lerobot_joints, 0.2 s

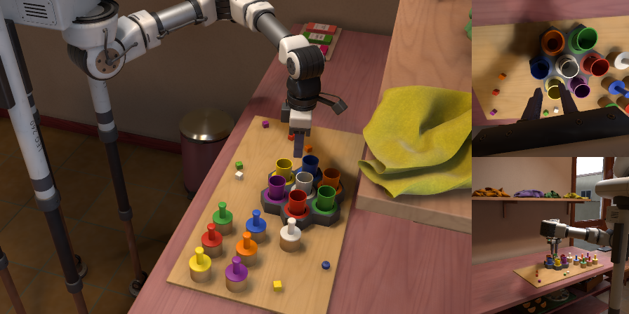R joints -58 98 90 107 83 87 121, 724 36 135, 1 0 -100, 17 -99 0, 32. Torso joints 662. Base. Camera 895 -938 888, -25 74 -62, 95 32 0
{"j1.pos": -57.9, "j2.pos": 97.8, "j3.pos": 90.5, "j4.pos": 107.0, "j5.pos": 83.0, "j6.pos": 87.0, "j7.pos": 121.3, "grip.pos": 29, "t1.pos": 661.8, "forward.pos": 0.0, "left.pos": 0.0, "turn_left.pos": 0.0}

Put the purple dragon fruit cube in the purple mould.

{"j1.pos": -66.0, "j2.pos": 97.3, "j3.pos": 91.4, "j4.pos": 111.7, "j5.pos": 84.1, "j6.pos": 85.8, "j7.pos": 119.7, "grip.pos": 24, "t1.pos": 661.8, "forward.pos": -0.1, "left.pos": 0.0, "turn_left.pos": 0.0}
